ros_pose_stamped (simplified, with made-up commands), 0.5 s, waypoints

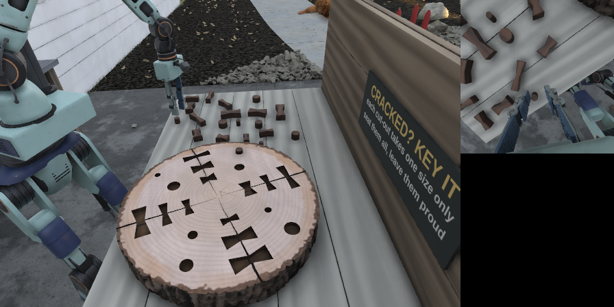R 289 366 85, 1 -1 -100, 0 -100 1, 38. Base. Camera 903 -437 574, -37 72 -59, 91 40 -8
pose: {position: {x: 0.2891, y: 0.3657, z: 0.0852}, orientation: {x: 1.000, y: -0.002, z: 0.004, w: 0.004}}
gripper: {position: 0.0376}
base: {forward: 0.0000, left: 0.0000, turn_left: 0.000}

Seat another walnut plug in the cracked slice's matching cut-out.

pose: {position: {x: 0.2595, y: 0.3817, z: 0.0604}, orientation: {x: 1.000, y: -0.001, z: 0.001, w: 0.003}}
